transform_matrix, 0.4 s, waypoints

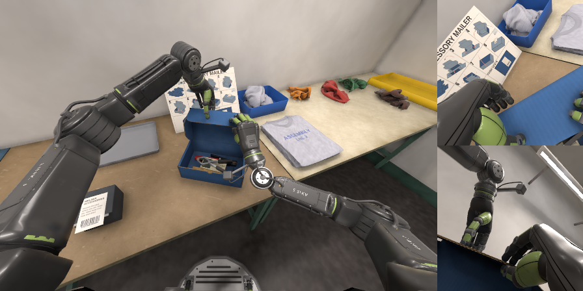R 550 -53 239, 92 33 -22, 23 0 97, 4, tips 14 37 125, 22 55 125, 4 57 126, -14 57 123, -27 55 109. L 612 36 245, -23 -10 -97, -96 19 21, 53, tips 15 -13 124, 21 -81 125, 4 -81 125, -12 -81 121, -27 -82 110. Base. Head 0 46. Camera 103 -1 584, 69 0 -72, 0 -100 0
right matrix: -0.321 0.231 0.918 0.550 0.944 0.001 0.330 -0.053 0.076 0.973 -0.219 0.239; gripper: 0.004; thumb: 0.014 0.037 0.125; index: 0.022 0.055 0.125; middle: 0.004 0.057 0.126; ring: -0.014 0.057 0.123; little: -0.027 0.055 0.109
left matrix: -0.167 -0.959 -0.230 0.612 -0.977 0.193 -0.095 0.036 0.135 0.209 -0.968 0.245; gripper: 0.053; thumb: 0.015 -0.013 0.124; index: 0.021 -0.081 0.125; middle: 0.004 -0.081 0.125; ring: -0.012 -0.081 0.121; little: -0.027 -0.082 0.110
base: 0.000 0.000 0.000
head: 0.001 0.805

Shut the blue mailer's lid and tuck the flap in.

right matrix: -0.322 0.236 0.917 0.551 0.943 -0.003 0.332 -0.053 0.081 0.972 -0.222 0.239; gripper: 0.023; thumb: 0.015 0.027 0.125; index: 0.022 0.064 0.125; middle: 0.004 0.065 0.125; ring: -0.012 0.067 0.122; little: -0.027 0.067 0.109
left matrix: -0.167 -0.959 -0.230 0.612 -0.977 0.192 -0.094 0.035 0.134 0.209 -0.969 0.243; gripper: 0.052; thumb: 0.014 -0.013 0.124; index: 0.021 -0.080 0.125; middle: 0.004 -0.080 0.126; ring: -0.013 -0.081 0.121
